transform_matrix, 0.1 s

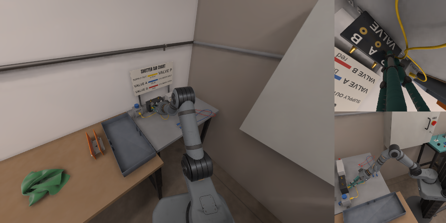R 806 141 58, 76 40 -51, -45 -23 -86, 16. Head -10 40. Camera 25 155 657, 76 -13 -64, -17 -99 0
matrix: 0.461 -0.451 0.764 0.806 -0.887 -0.235 0.397 0.141 0.000 -0.861 -0.509 0.058; gripper: 0.016
head: -0.171 0.691

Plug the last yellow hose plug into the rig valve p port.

matrix: 0.461 -0.454 0.762 0.803 -0.888 -0.235 0.396 0.139 0.000 -0.859 -0.512 0.059; gripper: 0.000
head: -0.174 0.692
